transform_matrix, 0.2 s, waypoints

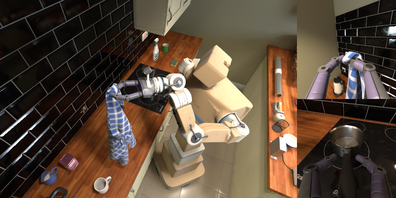R 132 -426 996, 75 -43 -51, -50 -87 0, 44, tips 0 -31 146, 0 30 147. L 597 107 1727, 100 -6 3, -6 -100 -1, 0, tips 0 6 147, 0 -9 148. Camera 625 515 2165, -24 -60 -77, -94 34 3
right matrix: 0.438 -0.498 0.748 0.132 -0.254 -0.867 -0.429 -0.426 0.863 -0.002 -0.506 0.996; gripper: 0.044; thumb: 0.000 -0.031 0.146; index: 0.000 0.030 0.147
left matrix: -0.028 -0.060 0.998 0.597 -0.008 -0.998 -0.060 0.107 1.000 -0.010 0.027 1.727; gripper: 0.000; thumb: 0.000 0.006 0.147; index: 0.000 -0.009 0.148

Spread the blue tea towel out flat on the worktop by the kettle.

right matrix: 0.433 -0.488 0.757 0.143 -0.243 -0.873 -0.423 -0.418 0.868 -0.001 -0.497 1.026; gripper: 0.045; index: 0.000 0.031 0.147
left matrix: -0.018 -0.048 0.999 0.592 -0.010 -0.999 -0.048 0.082 1.000 -0.010 0.017 1.731; gripper: 0.001; thumb: 0.000 -0.023 0.129; index: 0.000 0.033 0.120
